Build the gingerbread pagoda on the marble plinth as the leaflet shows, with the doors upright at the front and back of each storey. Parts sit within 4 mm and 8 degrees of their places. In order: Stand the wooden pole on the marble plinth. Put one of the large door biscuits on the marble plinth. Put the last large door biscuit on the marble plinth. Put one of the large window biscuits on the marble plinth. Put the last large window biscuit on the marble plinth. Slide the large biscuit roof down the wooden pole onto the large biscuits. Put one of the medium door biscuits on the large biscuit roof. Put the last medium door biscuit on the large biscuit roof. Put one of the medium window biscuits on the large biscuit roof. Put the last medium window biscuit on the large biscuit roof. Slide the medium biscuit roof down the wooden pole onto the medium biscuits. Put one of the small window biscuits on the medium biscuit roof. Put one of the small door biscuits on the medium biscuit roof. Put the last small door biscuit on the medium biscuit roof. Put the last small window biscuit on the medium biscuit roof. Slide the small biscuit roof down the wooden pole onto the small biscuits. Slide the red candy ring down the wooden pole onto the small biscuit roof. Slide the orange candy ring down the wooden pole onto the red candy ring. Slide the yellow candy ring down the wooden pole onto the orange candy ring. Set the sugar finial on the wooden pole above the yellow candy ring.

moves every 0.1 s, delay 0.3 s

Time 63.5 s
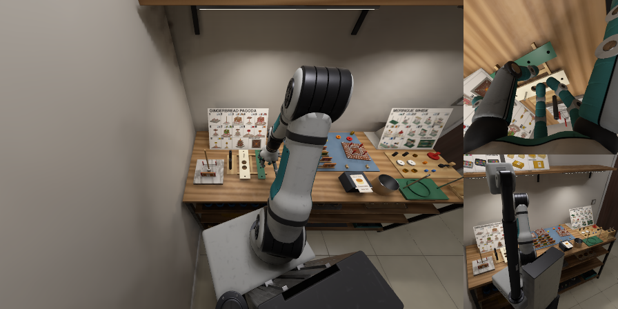C552 R550692381500600506400500495021t500481647i613464629m511515647r490514646l389464631e538546319

R556509527499532499500
R553509527500530498500
R550508526500529498500
R548508524500528498500
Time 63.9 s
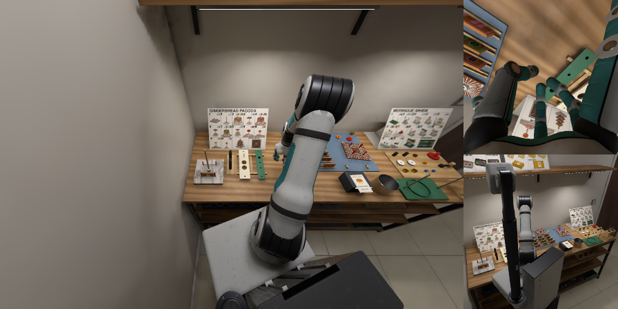C552 R577696394503600502412502547021t500481647i613464629m511515647r490514646l389464631e552559331

R546507523500527498500
R544507522500526498500
R541506522500525497500
R540506521500524497500
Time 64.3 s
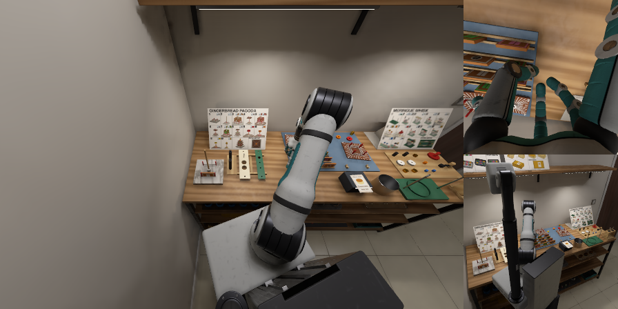C552 R598700405506600499439504579021t500481647i613464629m511515647r490514646l389464631e562572338

R538506520500523498500
R537506519500522498500
R533505517500520497500
R528504515501517497500
